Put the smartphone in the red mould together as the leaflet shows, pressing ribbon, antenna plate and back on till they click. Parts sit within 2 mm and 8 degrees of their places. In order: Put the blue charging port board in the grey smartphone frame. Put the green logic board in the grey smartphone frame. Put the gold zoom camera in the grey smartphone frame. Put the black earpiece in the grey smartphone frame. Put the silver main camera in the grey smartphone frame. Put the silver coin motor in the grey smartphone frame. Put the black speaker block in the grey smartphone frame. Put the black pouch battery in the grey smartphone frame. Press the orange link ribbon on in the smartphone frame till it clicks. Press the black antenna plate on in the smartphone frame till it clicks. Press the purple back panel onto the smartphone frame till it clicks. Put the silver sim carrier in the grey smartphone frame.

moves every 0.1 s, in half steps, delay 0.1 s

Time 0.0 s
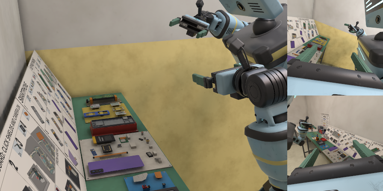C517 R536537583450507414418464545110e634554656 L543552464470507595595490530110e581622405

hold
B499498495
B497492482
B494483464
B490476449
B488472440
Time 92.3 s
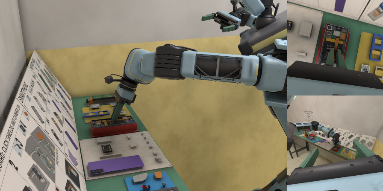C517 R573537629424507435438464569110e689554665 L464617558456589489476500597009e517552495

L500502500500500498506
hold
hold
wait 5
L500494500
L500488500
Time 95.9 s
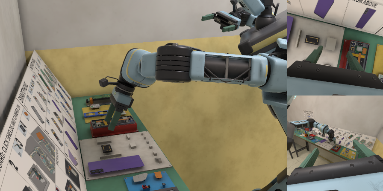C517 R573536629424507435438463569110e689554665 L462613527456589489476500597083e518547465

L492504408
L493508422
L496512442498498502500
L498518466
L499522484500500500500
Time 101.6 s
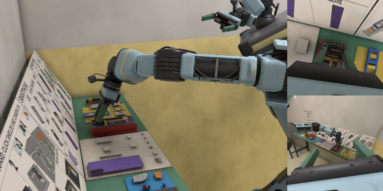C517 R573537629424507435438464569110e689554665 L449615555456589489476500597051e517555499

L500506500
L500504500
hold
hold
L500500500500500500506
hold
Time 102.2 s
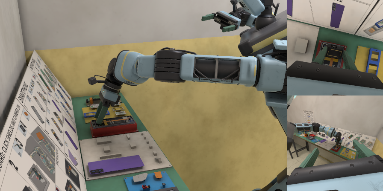C517 R573537629424507435438464569110e689554665 L449616555456589488475500597051e517555499

hold
hold
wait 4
L500494500
L500490500
L500490500
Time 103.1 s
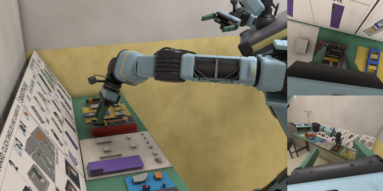C517 R573537629424507435438464569110e689554665 L449615555455589488476500597057e517555499

L498494500
hold
L500500500
hold
L500500498500500500460
L500500500500500500460
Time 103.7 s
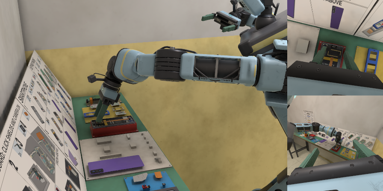C517 R573537629424507435438464569110e689554665 L448614555456589488476500597056e517554499

L500500500500500500460
L500500500500500500464
hold
hold
hold
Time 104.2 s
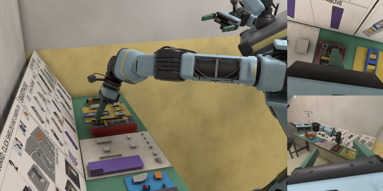C517 R573537629424507435438464569110e689554665 L448614555455589488476500597000e517554499

hold
L500504500
L500508500
L500510500
L500510500
L500508500
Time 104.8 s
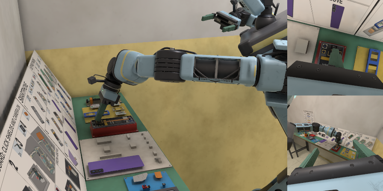C517 R573537629424507435438464569110e689554665 L448616555456589488476500597000e517555499

L500508500
L500508500
hold
hold
L503494490
L506482476
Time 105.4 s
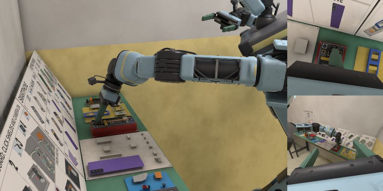C517 R573537629424507435438464569110e689554665 L449616554455589488476500597000e517555498

L511476447
L521484423502500500540
L524490404502500500540
L528496398500500498540e505474393
L527498396500500498540
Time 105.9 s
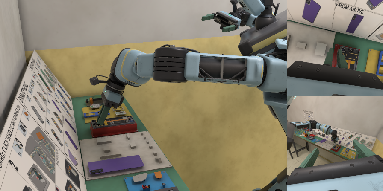C517 R573537629424507435438464569110e689554665 L454612536455589489476499597022e516550480

L528498398500500498540
L527500394500498498540
L527500394500498498540
L528500398500500498536
L528500400
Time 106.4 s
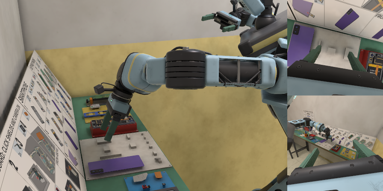C517 R573537629424507435438463569110e689554665 L462612508456589489475499597094e522547451

L528504398e549500415
L528506400e551502423
L523508418e546512435
L516512437
L510518461
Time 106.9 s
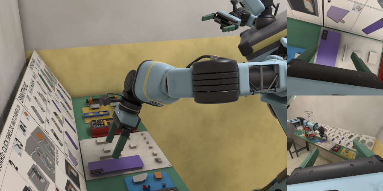C517 R573536629424507435438463569110e689554665 L470614483457589490475499597108e536549428

L505524480
L501514492
hold
hold
hold
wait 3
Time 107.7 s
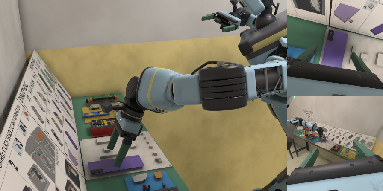C517 R573537629424507435438464569110e689554665 L471617479457590489475500597108e539551424

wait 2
L500512502500500500475
L500522502
L500522500
L500516500
L502512500
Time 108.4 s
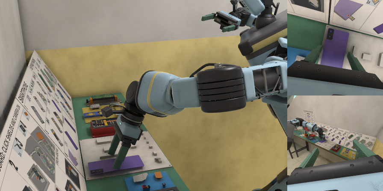C517 R573537629424507435438464569110e689554665 L471622479457590489475500597083e538553425

L502508500
L500504500
L500504500
hold
hold
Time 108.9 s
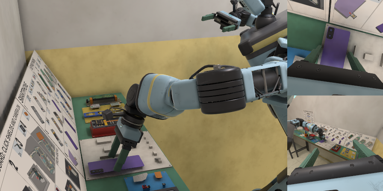C517 R573537629424507435438464569110e689554665 L471623479457590489475500597083e538553425

L500500500500500500489
hold
hold
hold
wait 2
L500484500
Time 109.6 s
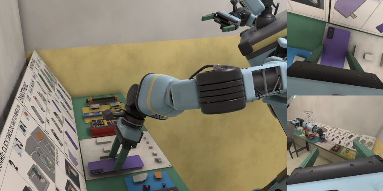C517 R573537629424507435438464569110e689554665 L471623479457590489475500597075e538553425

L498466506
L498452526
L499450550e478470531
L499464574498500498500
L498480590
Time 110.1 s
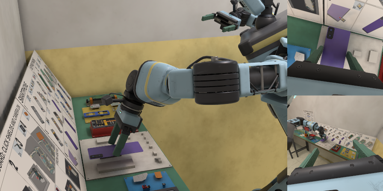C517 R573537629424507435438463569110e689554665 L470613487457589489475500597075e536549428

L498492598
L498496598e457488579
L498500600e461488583
L498498600e465494584
L498500600e470498588
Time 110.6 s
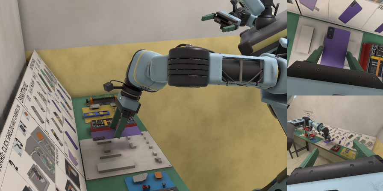C517 R573537629424507435438464569110e689554665 L469611513458590488475501597075e524545449

L496500598e476498588
L498502598e480502591
L498500598502500500500e486504589
L498502596e492506589
L500504590
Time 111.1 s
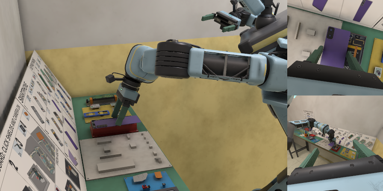C517 R573537629424507435438464569110e689554665 L468611540458590489475500597075e517546473

L501504574
L500504556
L498510536
L499514522
L501510510
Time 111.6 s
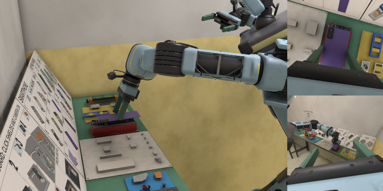C517 R573537629424507435438464569110e689554665 L468613557458590489475500597075e517548491

hold
hold
hold
L498500500
hold
hold
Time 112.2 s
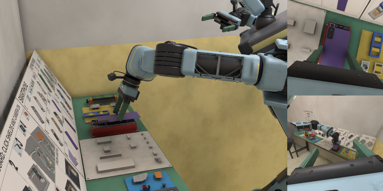C517 R573537629424507435438464569110e689554665 L468614557458590489475500597075e517549493

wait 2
L482506495
L465510490
L469512492
L486508497500502500500
L496504498
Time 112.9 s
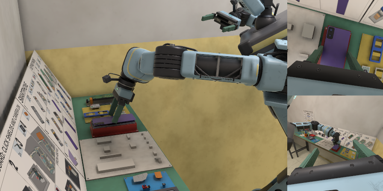C517 R573537629424507435438464569110e689554665 L462616556458590489475500597075e516551493

L498502498
L500502500
L500502500
hold
hold
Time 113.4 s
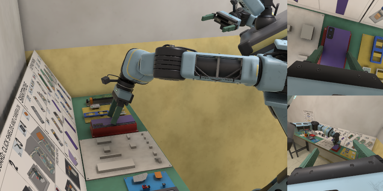C517 R573537629424507435438464569110e689554665 L462616556458590489476500597075e516552493

hold
L500500500500500500514
L500500500500500500507
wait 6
L500494500
L498488500
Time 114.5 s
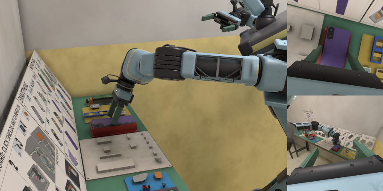C517 R573537629424507435438464569110e689554665 L462616556458590489476500597082e516552493

L498488500
L498494498
L498498498
hold
hold
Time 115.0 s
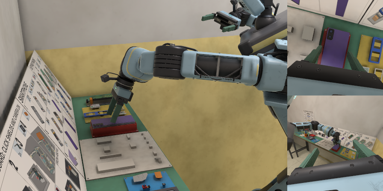C517 R573537629424507435438464569110e689554665 L461614556458590489476500597082e516551493

L500500500500500500460
L500500500500500500460
L500500500500500500460
hold
L500500500500500500460
L500500500500500500460
L500500500500500500460
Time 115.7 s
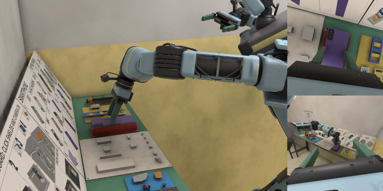C517 R573537629424507435438464569110e689554665 L461614556458590489476500597051e516551493

L500500500500500500463
hold
hold
hold
L500506500
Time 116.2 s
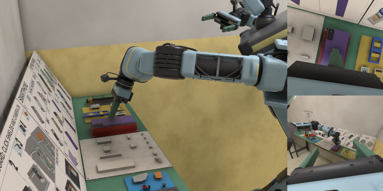C517 R573537629424507435438464569110e689554665 L461614556458590489476500597000e516551493

L500510500
L500510500
L500508500
L500508500
L500510500
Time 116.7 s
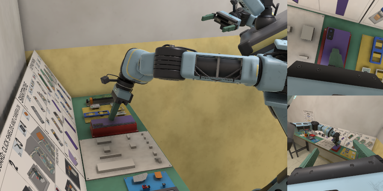C517 R573537629424507435438463569110e689554665 L461616556458590489476500597000e516552493

hold
hold
L504496496500510496500
L507486488502520494500
L510482475502526494500
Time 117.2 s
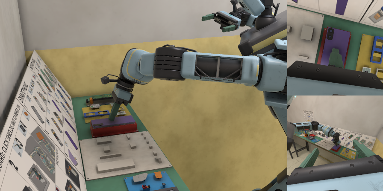C517 R573537629424507435438464569110e689554665 L462616555458590490479501598000e516552492

L520486467501532492540
L526490460501534490540
L527494452501536490540
L531498448499536490534e507492425
L533498446499536492500e511488427
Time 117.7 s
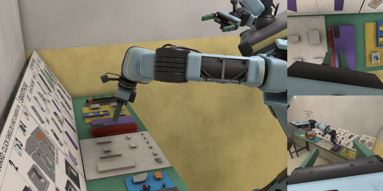C517 R573537629424507435438464569110e689554665 L468613546464593503509500600028e516549474

L533498444497534492500e515498425
L536500440497534490500e517502427
L538502437497534490500
L538500437495534490500
L538500437496536492500
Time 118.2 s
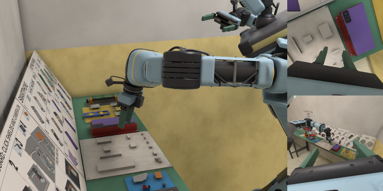C517 R573537629424507435438464569110e689554665 L477613530474596512541500591047e521548453

L536500440496536492500
L538502437496534492500
L538500437494534492500
L538500439494536492500
L538502439494536492500
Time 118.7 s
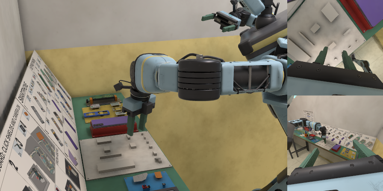C517 R573537629424507435438464569110e689554665 L488613513485598514569500573047e530550437

L536502442494534494500
L535502444492534495500
L533504450492534495500e528500468
L531508452492536495500
L527512458492536497500
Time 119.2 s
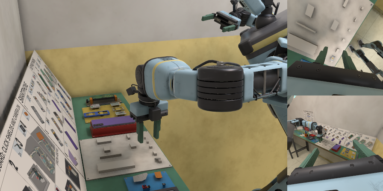C517 R573536629424507435438464569110e689553665 L499613497495599510590500543047e540552423

L524516462492534497500
L515520477494526496500
L507524490496516498500
L504516496498508500500
hold
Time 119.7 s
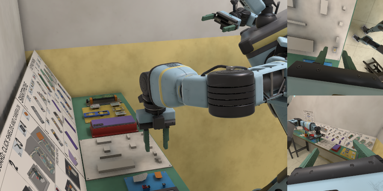C517 R573537629424507435438464569110e689553665 L504618490499600505598500520047e543554421

L500500500
hold
hold
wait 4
L500504500503494492475
L500510500507488484500
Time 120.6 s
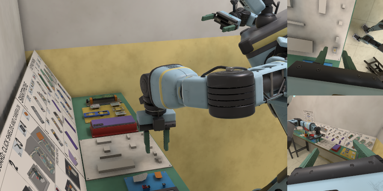C517 R573537629424507435438464569110e689553665 L504619490500600506598499520047e543554421

L498512500507486480500
L498510500507486482500
L500510502507486482500
L500512500507486482500
L498512500507486480500
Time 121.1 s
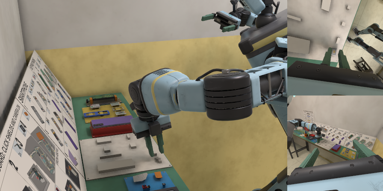C517 R573537629424507435438464569110e689553665 L504622490515598513593482531022e541556422

L498512500507486482500
L500506500505492490500
L500502500
hold
hold
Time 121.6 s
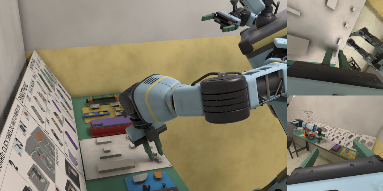C517 R573537629424507435438464569110e689553665 L503624490525595520587469538022e540557423

L500500500500500500490
hold
hold
hold
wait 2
L500500500500500500508
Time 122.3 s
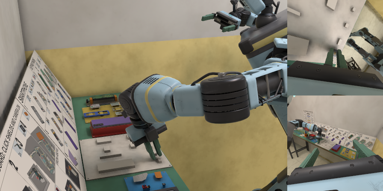C517 R573537629424507435438464569110e689553665 L503624490525595520587469538012e540557423

hold
hold
hold
L500500500496502506506
L502496500493508516500
L502494500492514525507
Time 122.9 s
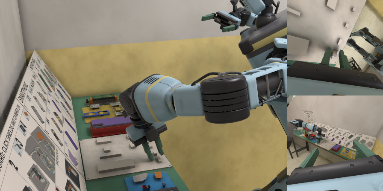C517 R573537629424507435438464569110e689553665 L503624490524595518588471537026e540557423

L502492500490516527500e507486492
L502492498490514527503e508486494
L500492498492512525500
L500494500493510518500
hold
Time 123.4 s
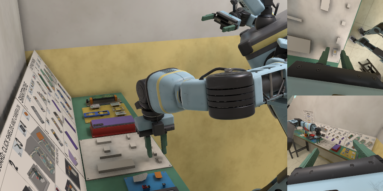C517 R573536629424507435438463569110e689554665 L504622490502600508596496527036e543555421

hold
hold
hold
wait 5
L502508500502500496486
L504514502504498494500
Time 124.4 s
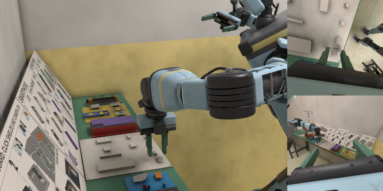C517 R573537629424507435438464569110e689554665 L504622490499600506597500525036e543554421

L502514500502498496500
L500508500
L500506502500500498500
hold
L500502500
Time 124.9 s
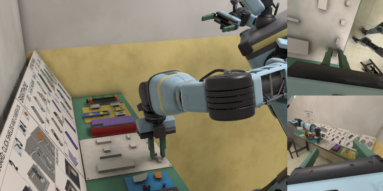C517 R573537629424507435438463569110e689554665 L504625490502600507597496526022e542555421

hold
hold
L500500500500500500490
hold
hold
hold
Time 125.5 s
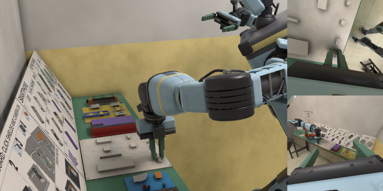C517 R573537629424507435438464569110e689554665 L504625490502600507597496526014e542555421

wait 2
L500488498506500502500
L500474498512500505500
L502476494518500507500
L501486490527502508500
L501492490531502510500
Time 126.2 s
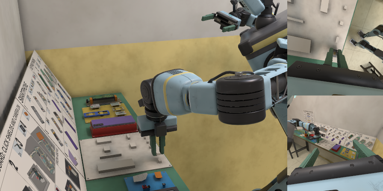C517 R573537629424507435438464569110e689554665 L505621489498598518597497525014e547556417

L501496490531500510500
L501502490531500510500
L501504490529502510500
L500512494522502507500
L500516496516500505500
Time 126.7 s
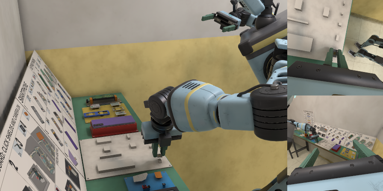C517 R573537629424507435438463569110e689554665 L505621486489589545597500523014e562560407

L500512498
L502504500502500500508
L500502500
hold
L500500500
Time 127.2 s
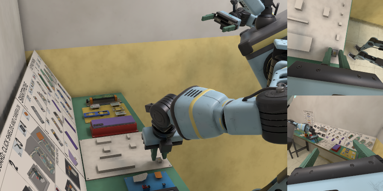C517 R573537629424507435438464569110e689554665 L505623486488586549597500523022e565561406

hold
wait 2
L500484500
L500468502498500500526
L499464508494500498500
L497470514488498497500
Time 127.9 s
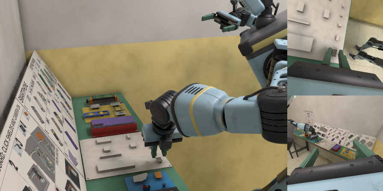C517 R573537629424507435438464569110e689554665 L505619486488587549597500523025e566561406

L497490514486498497500
L499512510490500499500
L500514506
hold
hold
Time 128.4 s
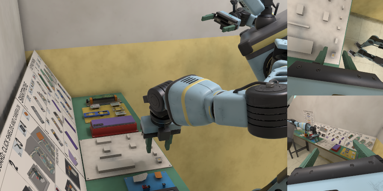C517 R573537629424507435438464569110e689554665 L505617489490591541597500524048e560560408

hold
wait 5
L500512498500500498476
L500522498
L500522498
L498516500
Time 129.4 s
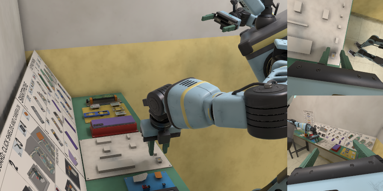C517 R573537629424507435438464569110e689554665 L505620489491591541597499524026e560560408

L498510500
L500508500
L500506500
L500504500
hold
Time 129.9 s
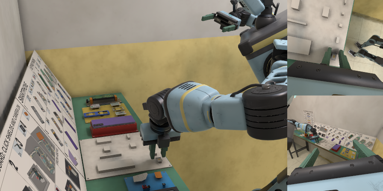C517 R573537629424507435438464569110e689554665 L504623489490591541597499524024e559560409

hold
hold
L500500500498500500490
hold
hold
hold
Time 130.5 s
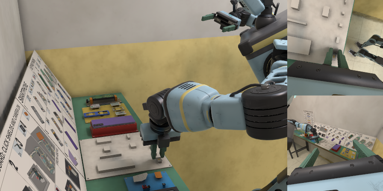C517 R573537629424507435438464569110e689554665 L504623489490591540597500524017e559560409

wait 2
L500484502
L499466508
L490458531e477486511
L482462557e452480529
L475472580e433476546
